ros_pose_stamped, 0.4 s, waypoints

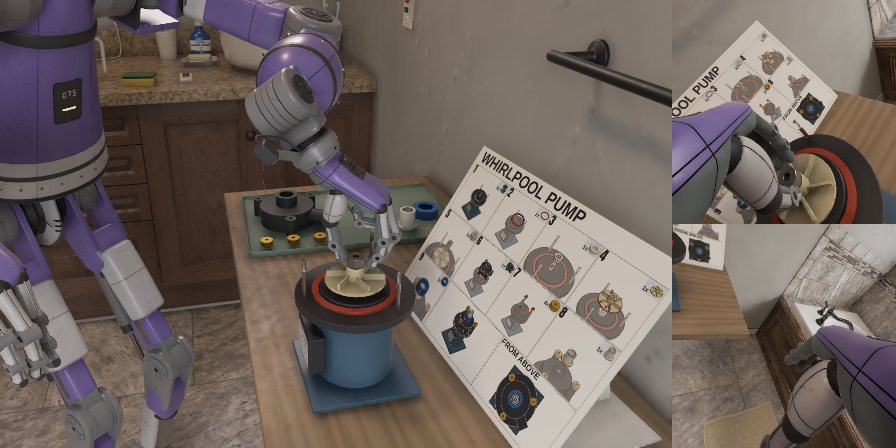R 392 -344 221, 0 0 -100, 100 0 0, 96, tips 15 -12 123, 21 106 124, 4 106 125, -13 107 122. L 579 27 198, 0 -1 -100, -93 -37 1, 26, tips 15 -26 124, 24 -67 125, 6 -68 125, -10 -40 65. Base. Camera 921 -576 596, -47 76 -45, 85 53 1
right_pose: {position: {x: 0.3915, y: -0.3442, z: 0.2214}, orientation: {x: -0.707, y: -0.707, z: 0.000, w: 0.000}}
right_gripper: {position: 0.0960}
right_thumb: {thumb_x: 0.0150, thumb_y: -0.0120, thumb_z: 0.1231}
right_index: {index_x: 0.0211, index_y: 0.1056, index_z: 0.1242}
right_middle: {middle_x: 0.0040, middle_y: 0.1063, middle_z: 0.1253}
right_ring: {ring_x: -0.0125, ring_y: 0.1067, ring_z: 0.1216}
left_pose: {position: {x: 0.5792, y: 0.0265, z: 0.1984}, orientation: {x: 0.829, y: -0.560, z: 0.004, w: 0.006}}
left_gripper: {position: 0.0262}
left_thumb: {thumb_x: 0.0152, thumb_y: -0.0262, thumb_z: 0.1240}
left_index: {index_x: 0.0240, index_y: -0.0673, index_z: 0.1253}
left_middle: {middle_x: 0.0064, middle_y: -0.0675, middle_z: 0.1250}
left_ring: {ring_x: -0.0102, ring_y: -0.0405, ring_z: 0.0649}
base: {forward: 0.0000, left: 0.0000, turn_left: 0.000}

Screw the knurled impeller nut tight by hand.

right_pose: {position: {x: 0.3914, y: -0.3445, z: 0.2217}, orientation: {x: -0.707, y: -0.707, z: 0.000, w: 0.000}}
left_pose: {position: {x: 0.5784, y: 0.0265, z: 0.1974}, orientation: {x: 0.990, y: -0.141, z: 0.001, w: 0.001}}
left_gripper: {position: 0.0258}
left_thumb: {thumb_x: 0.0154, thumb_y: -0.0264, thumb_z: 0.1241}
left_index: {index_x: 0.0240, index_y: -0.0663, index_z: 0.1253}
left_middle: {middle_x: 0.0064, middle_y: -0.0666, middle_z: 0.1250}
left_ring: {ring_x: -0.0105, ring_y: -0.0406, ring_z: 0.0653}
base: {forward: 0.0002, left: 0.0001, turn_left: 0.000}
